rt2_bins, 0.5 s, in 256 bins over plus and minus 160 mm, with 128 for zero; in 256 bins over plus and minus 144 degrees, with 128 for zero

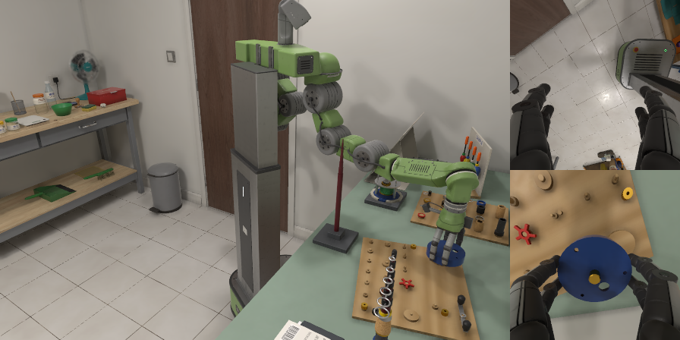R 196 -735 91, 0 -1 -100, 93 36 0, 95, tips 18 -56 148, 18 54 148, -18 55 148, -18 -56 147. L 36 471 124, 0 0 -100, 0 -100 0, 126, tips 18 74 147, 18 -74 147, -18 -74 147, -18 74 147. Base. Camera -736 -1368 820, 38 83 -41, 91 -42 -3

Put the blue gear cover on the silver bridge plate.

0 146 151 140 128 128 177 94 128 128 128 128 128 128 128 128 128 128 128 128 128 128 128 128 128 128 0 128 128 128 128 128 128 128 128 128 128 128 128 128 128 128
